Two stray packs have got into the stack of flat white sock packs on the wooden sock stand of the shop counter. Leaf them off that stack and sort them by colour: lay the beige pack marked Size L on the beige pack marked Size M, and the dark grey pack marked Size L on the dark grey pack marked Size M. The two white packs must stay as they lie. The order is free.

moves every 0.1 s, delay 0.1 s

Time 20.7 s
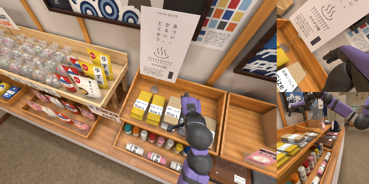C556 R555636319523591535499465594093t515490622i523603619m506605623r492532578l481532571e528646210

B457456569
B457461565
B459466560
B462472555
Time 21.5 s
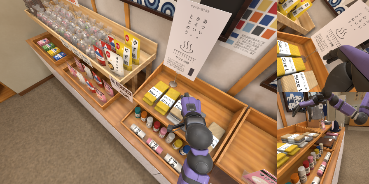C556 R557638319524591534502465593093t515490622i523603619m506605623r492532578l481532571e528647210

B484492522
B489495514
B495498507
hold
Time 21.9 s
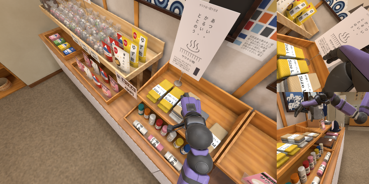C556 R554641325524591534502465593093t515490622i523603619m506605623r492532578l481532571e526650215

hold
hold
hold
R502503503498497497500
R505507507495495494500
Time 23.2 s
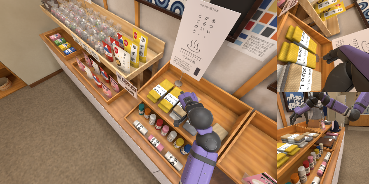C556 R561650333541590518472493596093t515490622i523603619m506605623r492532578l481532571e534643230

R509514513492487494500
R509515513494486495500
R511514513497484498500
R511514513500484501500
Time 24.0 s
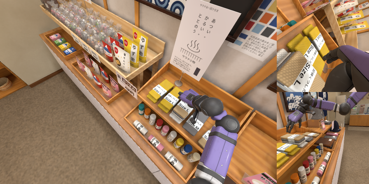C556 R569661344537589527435504576093t515490622i523603619m506605623r492532578l481532571e548630242

R503502503500497503500
hold
hold
hold
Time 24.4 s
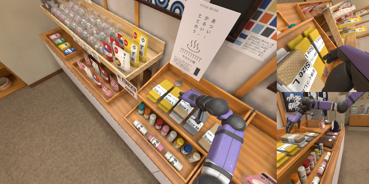C556 R570663345531590530431501572093t515490622i523603619m506605623r492532578l481532571e552627243

R503508502
R506517505
R508525507
R510527509
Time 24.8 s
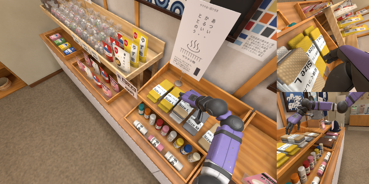C556 R571666346531590529431500572093t515490622i523603619m506605623r492532578l481532571e552627243

R509523507
R506516505
R502508503
R501502501
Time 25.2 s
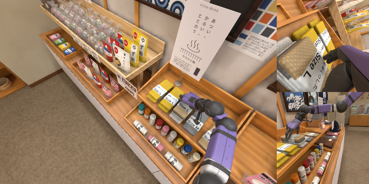C556 R575676349531590529431500572093t515490622i523603619m506605623r492532578l481532571e552626245

hold
hold
Rt500504500i500497501m500496500
Rt500512500i500489503m500488500
Rt500512500m500488500
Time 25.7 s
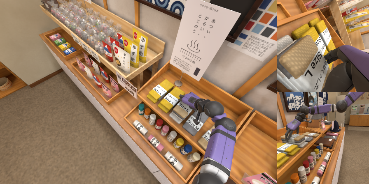C556 R575677350531590530431500572093t515491622i523603619m506604623r492532578l481532571e552626245

Ri500503499m500495500
Rt500502501i500503499m500503500r500499499l501500499
Rt500506501i500499500m500500501r500499496l501499497
R500498500t500506501i500497501m500497501l502499496
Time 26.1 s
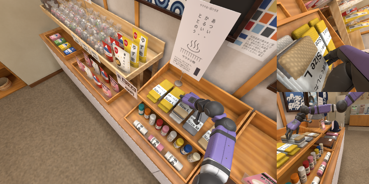C556 R575677350531590530431500572084t515499622i523601620m506597623r492531578l482532571e552626245

R501489498t500511500i500494502m500493500r500499496l502499496
R504479494t500512500r500499496l502500496
R513482482500501500500t500513500i500494502m500493500r500499496l502500496
R522491469500503500500t500515500i500492502m500492500r500499496l501499496
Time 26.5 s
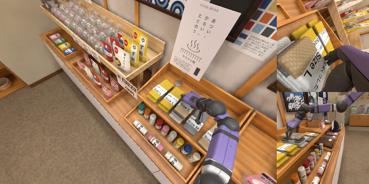C556 R576672348532590530431500572081t515501623i524599621m506595623r492530574l483531566e553626244

R526499460500504501500m500492500r500499496l501499496
R527501460500503501500t501515500r500499496l500499496
R527504461500503500500r500499496
R526506462500504500500i499495501r500499496l500501498
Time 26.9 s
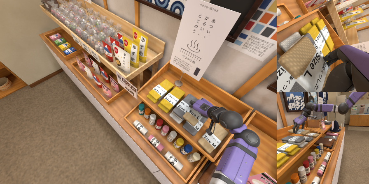C556 R586670333532590529434500575077t515503623i524596621m506593623r492529569l483530560e557631235

R524508464500504500500
R522508468500503500500t501515499i499494501m500492499r500500497l501501499
R517507474499502500500
R513505481
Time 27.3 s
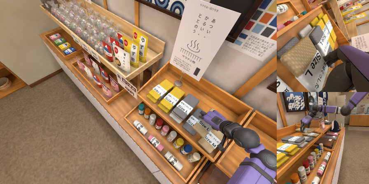C556 R597673317534590527438500579074t515505623i524595622m506592623r492528566l483531558e559635225

R508502491500501500500t501514499i500494501r500501498l500500499
Rt500511500i500496501m500494500
Rt500507500i500498501m500496501r499501498
Rt500504500i499499500m500497500l501500501
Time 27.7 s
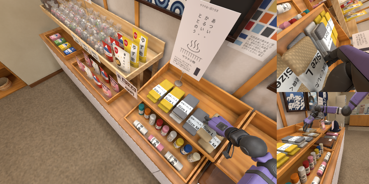C556 R601675312534590526440500580071t516506622i524594622m506591623r492529565l483531557e560636222

R500500499t500506500i499497501l501500502
R504503494t500512499i499494501m500494499
R509508489t500514499
R513512485t500515499i500493501m500492500l500500501
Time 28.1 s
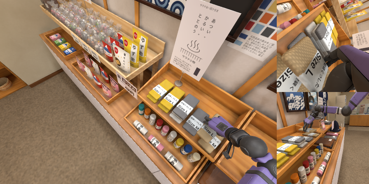C556 R601675311534590526440500580072t515506623i523594622m506591623r492529565l483531557e560636222

R513515483i500494501
R510518486t500510500i500497501m500494500r500500498l501500500
R505520493t500506500i500499500m500496500
R502517498t500504500m500498500r500500499l501500502
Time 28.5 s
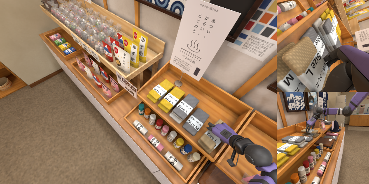C556 R606681305534590526439500580070t515507622i523593622m506590623r492529564l483531557e561637218

R501512499t500505500r500500501l501500504
R500506500t500507500i500497501m500497500l501500503
Rt500509500m500495500r500500499l501500501
hold
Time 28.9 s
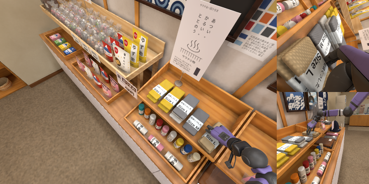C556 R607687304534590526440500580072t515506622i524594622m506590623r492529566l483531559e560638217

Rr499500497l500500499
Rt500507500m500497500r500500498
Rt500502500i500499500m500499500r500500499
Rt500499500i500501500m500501500r500500501l501500501
Rt500498500i500502499m500502500
Rt500497500i500503499m500504500
Rt500496500i500504499m500505500
Rt500494500i500505499m500506500r500500503l500499504
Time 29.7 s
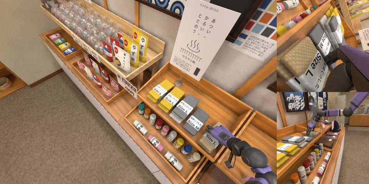C556 R607687304534590526440500580078t515502622i524596621m506593623r492529566l483530558e560638217

Ri500503499l500501508
Ri500499500r499502509l500501506
Rl500501504
R500498500t500497499r499502506l500501502
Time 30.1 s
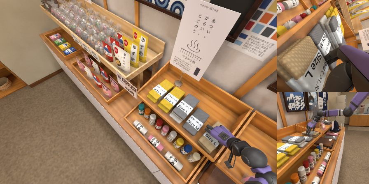C556 R607687304534590526440500580085t515498623i524599620m506598623r492530573l482531564e560638217

R500487500t500501500i500503499m500499500l500501506
R499474501t500508500i500497501m500496500r500500499l500501503
R493467510500499500500t500499500i500500501m500501500r500500501l500501504
R484468520499498501500
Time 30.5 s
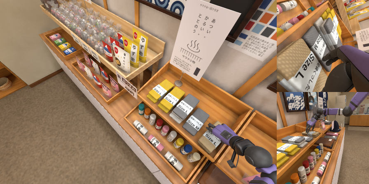C556 R606680305535590526439500580081t515501622i524598621m506596623r491531577l482532568e561637218

R475478530499497501500
R469489536499497501500
R465495538499497501500
R466494539500497501500
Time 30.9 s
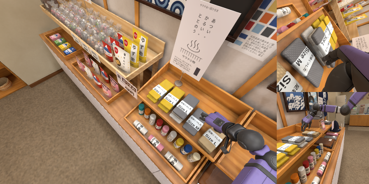C556 R595671318532591526436500577087t515497622i524598621m506599623r491531578l482532570e561633226

R466495539500497501500
R466496539500497501500
R469495536500497500500
R472496532500497500500
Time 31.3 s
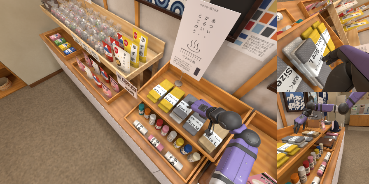C556 R580669335530591527433500574087t515496622i524598621m506599623r491531578l482532570e556630236

R477497526500498501500
R483498519500498501500
R491498510500499500500
hold
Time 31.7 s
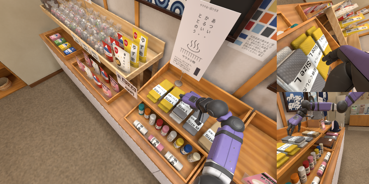C556 R571668345528592528430500572087t515496622i524598621m506599623r491531578l482532570e553627243

hold
hold
R503508502t500495500i500504499m500505500
R505517505t500494500i500505499m500506500
R507524507
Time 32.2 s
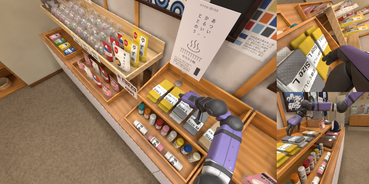C556 R571669346529592528430500572089t515495622i524599621m506600623r491531578l482532570e553626244

R509527508
R508523506t500499500
R505516504
R502508502
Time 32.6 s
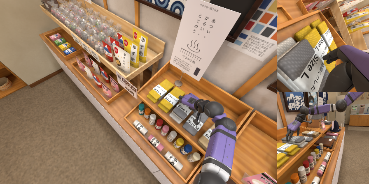C556 R574679349528592528430500572093t515490622i524603619m506605623r491531578l482532570e553624246

R501503501
hold
hold
Rt500504500i500496501m500496500
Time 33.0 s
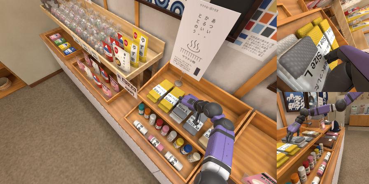C556 R575682350529592528430500572093t515490622i524603619m506605623r491531578l482532570e553624246

Rt500512500i500489503m500488500
Ri500490503
Rt500510500i500504499m500490500
Rt500502501i500503499m500502500r500500499
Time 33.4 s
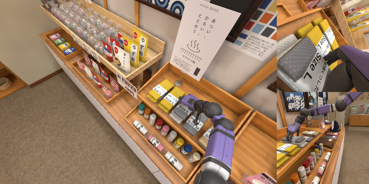C556 R575682350529592528430500572083t515498622i524597621m506595623r491531578l482532570e553624246

Rt501507501i499498500m500500501r500499496l501500498
R500497500t501513501i500494501m500496500l501499496
R501487498i500495501r500499496
R504479493t500517499i500490502m500488499r500499496l501499496
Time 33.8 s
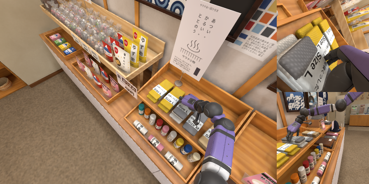C556 R575681350529592528431500572081t515501623i524598620m506596623r491531576l483531567e553624246

R511482478i500490503m500487499r500499496l501500496
R517492465t500517499r500499496l501500496
R517499465r500499496l501500496
R512499476r500499496l501500496
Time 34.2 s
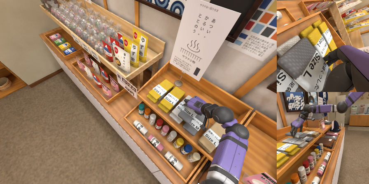C556 R580675339529591528431500572076t515502622i524595622m506592623r492529571l483531562e556627240

R506500488m500492500r500499496
Ri499494501r500499496l500500497
Rt501516499r500500496
hold
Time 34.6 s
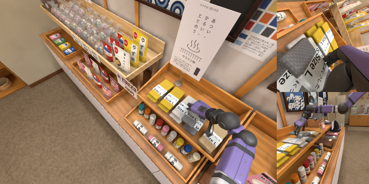C556 R583675334529592528430500572072t515505622i524593622m506590623r492528567l483531557e557629236

R501500499t501513500r500500497
R505503495t500512500i499495501m500494500r500500497
R510507491t500510500i499496501
R514511486t500509500i499497501m500496500r500501498
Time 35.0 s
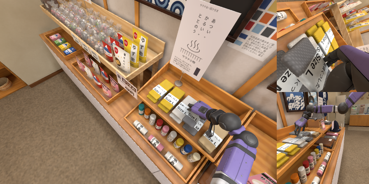C556 R584676333529592528430500572070t515506623i524593622m506590623r492528565l483531556e557629236

R515514484t500508500
R511518488t500506500i500499501m500497500
R506520494m500498500
R502517498t500505500i500499500l501500502
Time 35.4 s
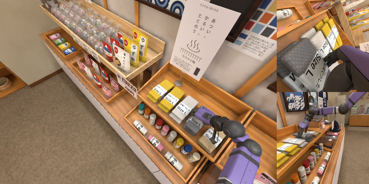C556 R589682328529592528430500572071t515506623i524593622m506590623r492529564l483531556e559631232

R500512500r500500499
R500506501
Rt500509500i500496501m500495500
Rl500500501
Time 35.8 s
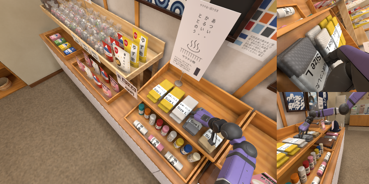C556 R590687327529592528430500572072t515505623i524594622m506590623r492529565l483531557e559631232

Rt500510500m500494500
Rt500508500i500497501m500496500
Rt500503500i500499500m500499500r500500499l501500500
Rt500499500i500501500m500501500r500500501
Rt500498500i500503499m500503500r500500501
Rt500497500i500503499m500504500r499500500
Rt500496500i500504499m500505500r500500499
Rt500494500i500504499m500506500r500500503l500500502
Rr500500503l499500508
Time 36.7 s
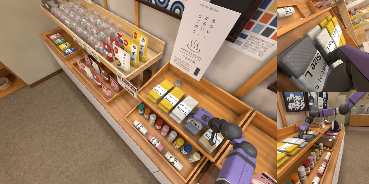C556 R590687327529592528431500572081t515501623i524598621m506595623r492529565l483531557e559631232

Ri499500500r499502509l499500507
Rt500499499i500499500l499501509
R500498500r499502506
R500488500l500501503
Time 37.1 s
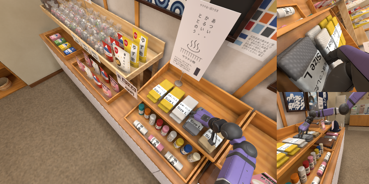C556 R590687327529592528431500572087t515497622i524599621m506598623r492530574l482531566e559631232

R499476500t500501500i500503499r500501503l500501504
R496465501500504500500t500499500i500500501l500501502
R492459501500508500500t500499500l500501502
R486462501500511500500l500501502
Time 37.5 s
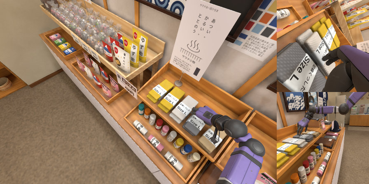C556 R589675327530591527433500575087t515497622i524599620m506598623r492532578l482532569e559631232

R484467501500514501500
R483472501500515501500
R485474501500514500500
R488479501500511500500
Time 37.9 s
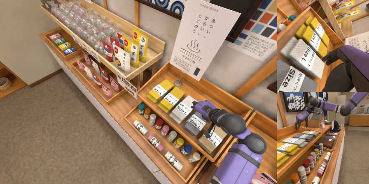C556 R582661328535592520450500587087t515496622i524598621m506598623r492532578l482533571e554634232

R492486501500508500500
R496493500500504500500
R498498500
hold
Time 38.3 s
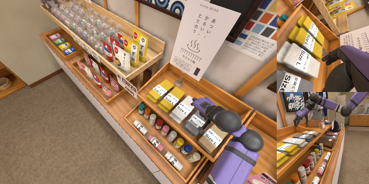C556 R579656328537591517459500591087t515496622i524598621m506598623r492532578l482533571e551635233

R500500500
hold
hold
hold
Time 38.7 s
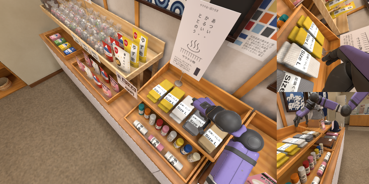C556 R579656328537592517459500591087t515496622i524598621m506598623r492532578l482533571e551635233

hold
hold
hold
hold
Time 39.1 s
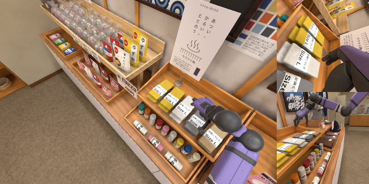C556 R579656328537592517459500591087t515496622i524598621m506598623r492532578l482533571e551635233

done
